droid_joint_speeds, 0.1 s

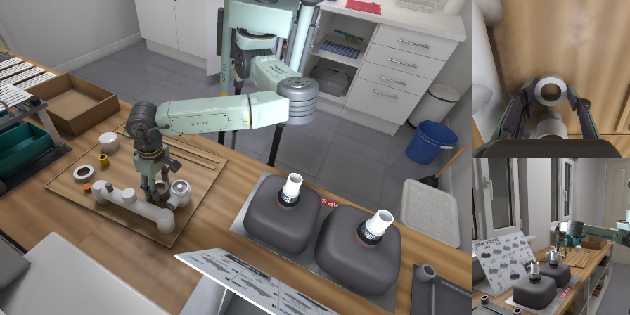R joints -36 102 95 107 80 82 -153, 689 -147 30, 0 0 -100, -99 13 0, 54. Torso joints 610. Base. Camera 1087 167 659, -68 -15 -72, -29 95 7

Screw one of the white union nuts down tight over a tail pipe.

[-0.02, 0.12, -0.14, -0.03, -0.16, 0.11, -0.05, 0.63, 0.000, 0.000, 0.000, 0.00]
